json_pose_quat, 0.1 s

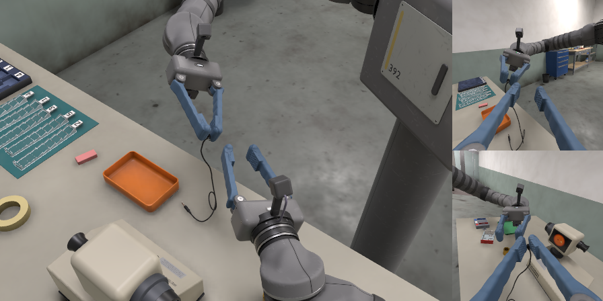R 500 -30 264, 12 98 -18, 91 -4 40, 5. L 463 28 243, -9 -100 -2, -96 9 -26, 30. Camera 662 504 781, -24 -66 -71, -94 35 -1
{"right": {"position": [0.500, -0.030, 0.264], "rotation": [0.314, -0.456, -0.619, -0.557], "gripper": 0.005}, "left": {"position": [0.463, 0.028, 0.243], "rotation": [0.452, 0.408, -0.585, 0.535], "gripper": 0.030}}

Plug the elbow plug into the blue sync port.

{"right": {"position": [0.531, -0.023, 0.263], "rotation": [0.255, -0.548, -0.612, -0.510], "gripper": 0.003}, "left": {"position": [0.459, 0.046, 0.257], "rotation": [0.424, 0.492, -0.597, 0.471]}}
